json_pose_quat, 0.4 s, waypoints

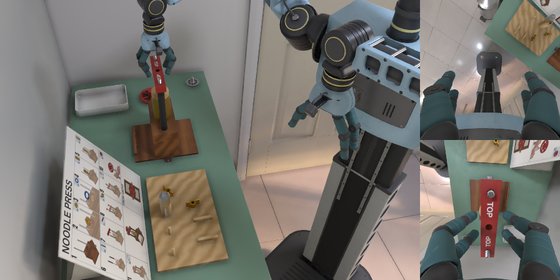R 268 -607 330, 1 -1 -100, 87 -49 2, 41, tips 19 -29 131, 19 29 131, -19 29 131, -19 -28 131. L 285 -14 472, 0 0 -100, 0 -100 0, 112, tips 19 66 131, 19 -66 131, -19 -66 131, -19 66 131. Base. Camera 906 263 1083, -50 -50 -71, -71 70 1
{"right": {"position": [0.268, -0.607, 0.330], "rotation": [0.009, 0.864, 0.503, 0.000], "gripper": 0.041, "thumb": [0.019, -0.029, 0.131], "index": [0.019, 0.029, 0.131], "middle": [-0.019, 0.029, 0.131], "ring": [-0.019, -0.028, 0.131]}, "left": {"position": [0.285, -0.014, 0.472], "rotation": [0.001, -1.000, 0.000, 0.001], "gripper": 0.112, "thumb": [0.019, 0.066, 0.131], "index": [0.019, -0.066, 0.131], "middle": [-0.019, -0.066, 0.131], "ring": [-0.019, 0.066, 0.131]}, "base": [0.000, 0.000, 0.000]}

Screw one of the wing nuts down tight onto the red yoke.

{"right": {"position": [0.303, -0.534, 0.349], "rotation": [0.009, 0.780, 0.625, 0.001], "gripper": 0.027, "thumb": [0.019, -0.022, 0.130], "index": [0.019, 0.018, 0.129], "middle": [-0.019, 0.018, 0.129], "ring": [-0.019, -0.018, 0.129]}, "left": {"position": [0.285, -0.013, 0.472]}}
